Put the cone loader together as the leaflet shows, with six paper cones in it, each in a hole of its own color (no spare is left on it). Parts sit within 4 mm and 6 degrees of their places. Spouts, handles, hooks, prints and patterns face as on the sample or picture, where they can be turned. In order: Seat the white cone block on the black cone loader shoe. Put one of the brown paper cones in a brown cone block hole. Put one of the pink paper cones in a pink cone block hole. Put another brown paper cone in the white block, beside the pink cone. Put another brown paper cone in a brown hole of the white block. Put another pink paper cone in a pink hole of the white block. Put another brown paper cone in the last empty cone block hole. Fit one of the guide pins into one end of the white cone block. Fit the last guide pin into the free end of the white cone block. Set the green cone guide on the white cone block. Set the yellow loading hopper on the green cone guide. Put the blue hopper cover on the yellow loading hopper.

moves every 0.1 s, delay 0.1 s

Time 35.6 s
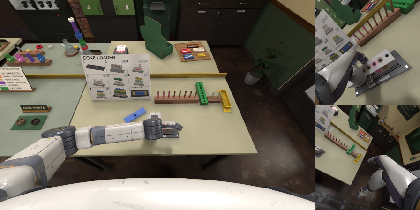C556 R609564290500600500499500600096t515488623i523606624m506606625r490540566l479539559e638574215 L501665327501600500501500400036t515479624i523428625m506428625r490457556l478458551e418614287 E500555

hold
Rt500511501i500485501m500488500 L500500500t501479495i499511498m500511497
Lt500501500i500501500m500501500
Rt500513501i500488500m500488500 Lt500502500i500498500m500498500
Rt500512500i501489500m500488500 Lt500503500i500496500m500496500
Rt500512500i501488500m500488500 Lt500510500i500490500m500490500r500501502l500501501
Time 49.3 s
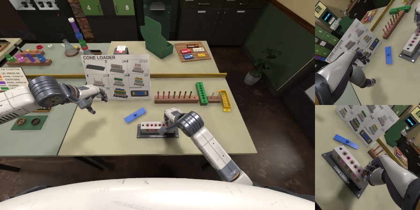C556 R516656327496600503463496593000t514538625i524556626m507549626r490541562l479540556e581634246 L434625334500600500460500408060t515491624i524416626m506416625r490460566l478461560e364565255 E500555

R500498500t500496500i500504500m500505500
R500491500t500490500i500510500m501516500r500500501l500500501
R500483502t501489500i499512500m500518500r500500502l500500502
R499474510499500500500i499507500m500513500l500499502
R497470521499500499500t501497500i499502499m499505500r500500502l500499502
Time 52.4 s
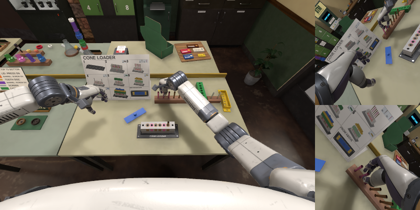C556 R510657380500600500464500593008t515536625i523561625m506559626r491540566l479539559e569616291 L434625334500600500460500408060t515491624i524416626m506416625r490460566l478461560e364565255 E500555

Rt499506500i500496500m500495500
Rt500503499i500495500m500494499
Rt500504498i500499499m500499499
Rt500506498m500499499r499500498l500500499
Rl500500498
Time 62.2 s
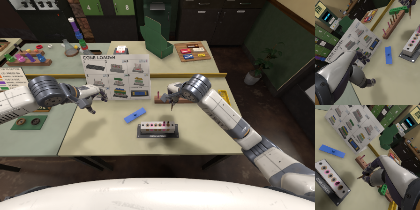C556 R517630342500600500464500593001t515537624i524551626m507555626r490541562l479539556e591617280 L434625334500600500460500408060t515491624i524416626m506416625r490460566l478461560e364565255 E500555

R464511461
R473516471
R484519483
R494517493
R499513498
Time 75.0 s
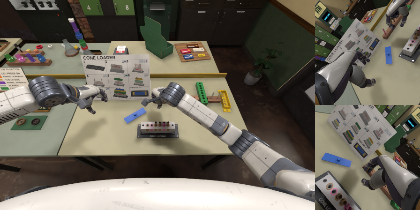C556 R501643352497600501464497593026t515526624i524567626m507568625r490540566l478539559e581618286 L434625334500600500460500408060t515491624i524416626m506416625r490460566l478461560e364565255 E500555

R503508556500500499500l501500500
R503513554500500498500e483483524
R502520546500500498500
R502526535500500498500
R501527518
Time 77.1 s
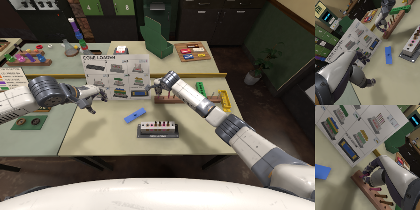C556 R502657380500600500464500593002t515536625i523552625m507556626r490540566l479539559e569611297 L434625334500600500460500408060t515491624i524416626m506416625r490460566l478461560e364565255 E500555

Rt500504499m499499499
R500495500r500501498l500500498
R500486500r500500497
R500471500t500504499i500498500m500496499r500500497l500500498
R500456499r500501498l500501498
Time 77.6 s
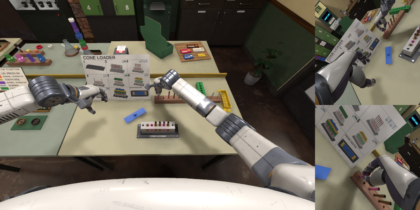C556 R502654379500600500464500593001t515537624i523551625m506556625r490540564l479539558e569610298 L434625334500600500460500408060t515491624i524416626m506416625r490460566l478461560e364565255 E500555

R498448492
R496448480
R494457464e512497500
R492471451
R490486442
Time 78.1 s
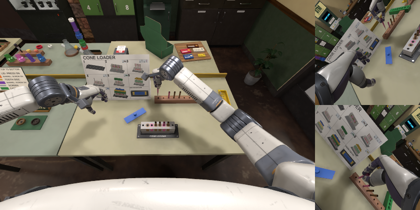C556 R500631368500600501464499593001t515537625i524550626m506555626r490541562l478540556e574607299 L434625334500600500460500408060t515491624i524416626m506416625r490460566l478461560e364565255 E500555

R489495438
R489500438
R489502437
R489505440e501515482
R490510443
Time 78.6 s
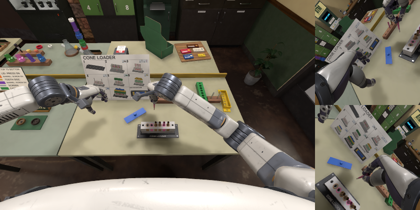C556 R495630339500600501464499593001t515537625i524550626m506555626r490541562l478540556e577615290 L434625334500600500460500408060t515491624i524416626m506416625r490460566l478461560e364565255 E500555

R493516456
R495520472
R497519488
R499514497
R500508500
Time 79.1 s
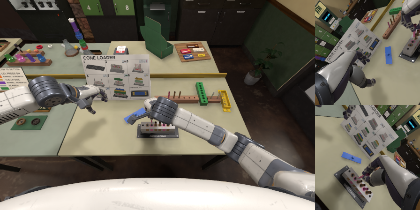C556 R493638327500600500464500593001t515537625i524550626m506555626r490541562l478540556e577620284 L434625334500600500460500408060t515491624i524416626m506416625r490460566l478461560e364565255 E500555

hold
hold
hold
R499502500502500499500
R498505499503500498500
R498510499503500499500
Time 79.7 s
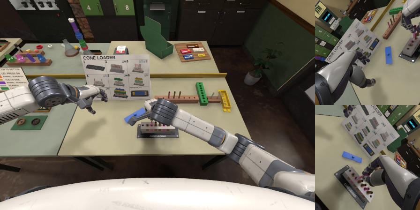C556 R493639327500600501464499593001t515537625i524550626m506555626r490541562l478540556e578621283 L434625334500600500460500408060t515491624i524416626m506416625r490460566l478461560e364565255 E500555

R499514500
R500520500
R500525500
R500529500
R500530500e505504492
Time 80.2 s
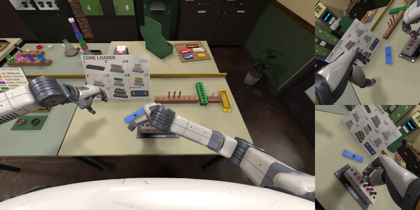C556 R493646327501600504464497593001t515537625i524550626m506555626r490541562l478540556e578622280 L434625334500600500460500408060t515491624i524416626m506416625r490460566l478461560e364565255 E500555

R500524500
R500517500
R500509500
hold
hold
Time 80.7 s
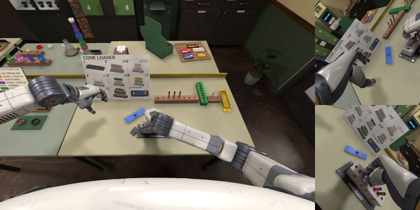C556 R493656327501600504464497593000t515537625i524550626m506555626r490541562l478540556e580624277 L434625334500600500460500408060t515491624i524416626m506416625r490460566l478461560e364565255 E500555

R500500500t499503499m500498499r500500499
R500499500t500501500m500499500r500500499
Rt500499500i500501500m500501500r500500501
R500498500t500497500i500504500m500503500r500500501
R500491500t500495500i501507501m500505500
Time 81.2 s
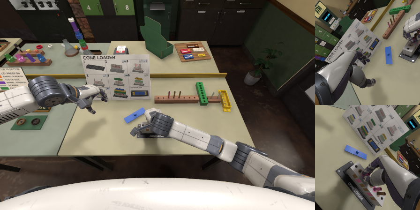C556 R493656327501600504464497593002t515536625i524551626m506556626r490541562l478540556e580624277 L434625334500600500460500408060t515491624i524416626m506416625r490460566l478461560e364565255 E500555

R501482502t500487499i500517501m500514499r500500502l500500501
R507472510t500492500i500514500m500510500l500499502
R515468519499500500500m500506500r500500502l501499503
R526474532i500502499r500500502
R533484540
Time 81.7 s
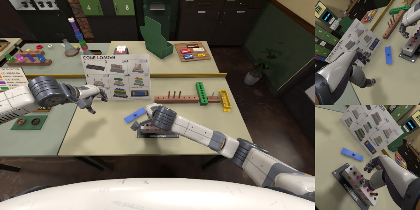C556 R495647330501600504464497593026t515526625i524567626m506568625r490541564l478539558e581621281 L434625334500600500460500408060t515491624i524416626m506416625r490460566l478461560e364565255 E500555

R538494546499500500500r500499501l500500501e526481512
R538498547e524481510
R538501546e521482508
R537502546e518484507
R538503546500500500500
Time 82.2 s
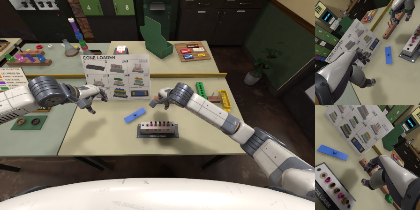C556 R511643350501600502463499593026t515526625i524567625m506568625r490540566l479539560e591613286 L434625334500600500460500408060t515491624i524416626m506416625r490460566l478461560e364565255 E500555

R538504546
R537506545499500501500
R536511544
R531519538
R525526530
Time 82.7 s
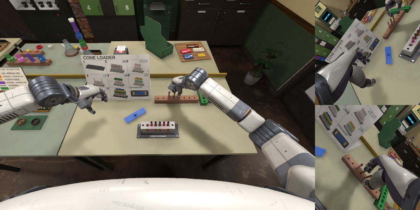C556 R529646372500600500463500593026t515526625i524567625m506568625r490540566l479539560e596606290 L434625334500600500460500408060t515491624i524416626m506416625r490460566l478461560e364565255 E500555

R514526517500500500500
R506522507
R501515501
R500510500
hold
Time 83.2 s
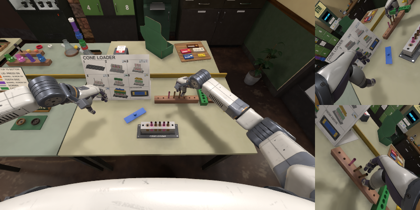C556 R535657380500600500463500593026t515526625i524567625m506568625r490540566l479539560e594607291 L434625334500600500460500408060t515491624i524416626m506416625r490460566l478461560e364565255 E500555

hold
R500500500
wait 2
Rt500506500i500495500m500495500
hold
Rt500506500i500495500m500494500
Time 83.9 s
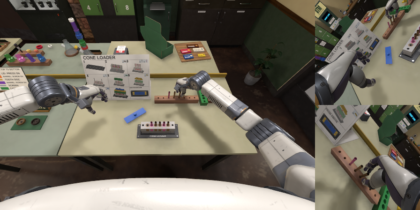C556 R535657380500600500463500593018t515530625i524563625m506564626r490540566l479539560e593607291 L434625334500600500460500408060t515491624i524416626m506416625r490460566l478461560e364565255 E500555

Rt500506500i500495500m500494500
Rt500505500i500495500m500494500
Rt500506500i500495500m500494500
Rt500506500i500495500m500494500
Rt500506500i500495500m500494500
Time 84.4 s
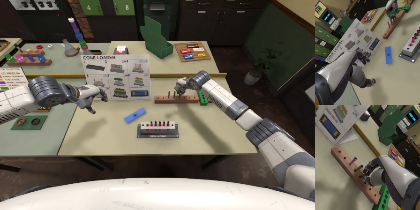C556 R535657380500600500463500593004t515537625i524557626m506556626r490540566l479539560e593607291 L434625334500600500460500408060t515491624i524416626m506416625r490460566l478461560e364565255 E500555

R500495500t500503499i499499500m500499499
R500487500t500506498i499498499m500499498r500501499l500500499
R500474500r500500497l500500498
R500460500t500505498m500498499r500500497l500500497
R495451495r500500497
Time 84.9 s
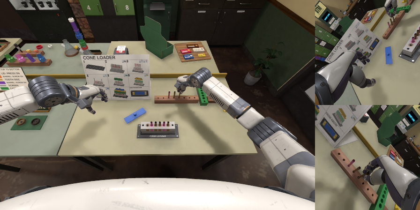C556 R535651380500600500463500593001t515539625i524556626m506555625r490540564l478539558e594606292 L434625334500600500460500408060t515491624i524416626m506416625r490460566l478461560e364565255 E500555

R488448487
R478456476e504490506
R470469467
R464484460
R460493457
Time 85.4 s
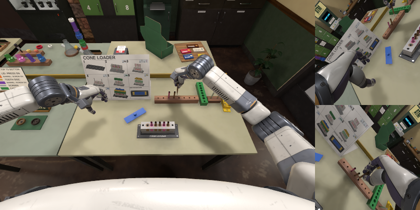C556 R525631369500600501463499593001t515539624i524556626m506555625r490540562l478539556e596602294 L434625334500600500460500408060t515491624i524416626m506416625r490460566l478461560e364565255 E500555

R460498456
R459499456
R460500456
R459499455
R459501455
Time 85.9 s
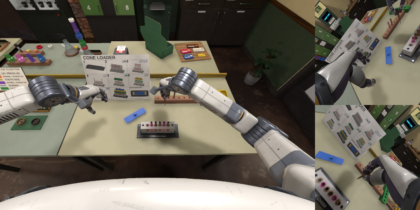C556 R508630350500600501464500593001t515539624i524556626m506555625r490540562l478539556e590607293 L434625334500600500460500408060t515491624i524416626m506416625r490460566l478461560e364565255 E500555

R459501456
R461505458e471512499
R465510462
R473516471
R484519483
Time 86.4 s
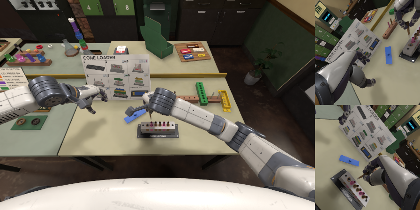C556 R489633329500600500463500593001t515539624i524556626m506555625r490540562l478539556e575615291 L434625334500600500460500408060t515491624i524416626m506416625r490460566l478461560e364565255 E500555

R494517493t501504499i499497499r500501499l501501499 L500500500
R499512498
R500507500
R500503500
hold
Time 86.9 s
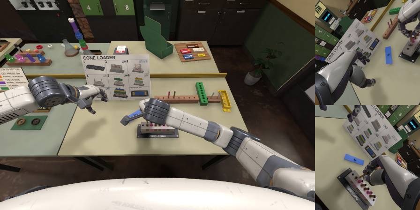C556 R488639327500600500463500593001t515539625i524556626m506554625r490541561l479540556e574617289 L434625334500600500460500408060t515491624i524416626m506416625r490460566l478461560e364565255 E500555

hold
hold
R502502500502500503500
R503504499503500506500
R503506498503500505500
R501506499
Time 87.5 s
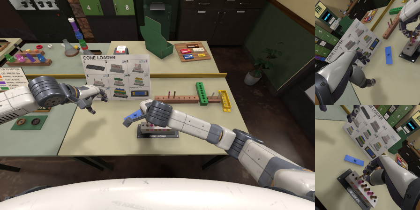C556 R488639327496600502463496593001t515539625i524556626m506554625r490541561l479540556e577618287 L434625334500600500460500408060t515491624i524416626m506416625r490460566l478461560e364565255 E500555

R500508500
R500512500
R500520500
R500526500
R500529500e504505492
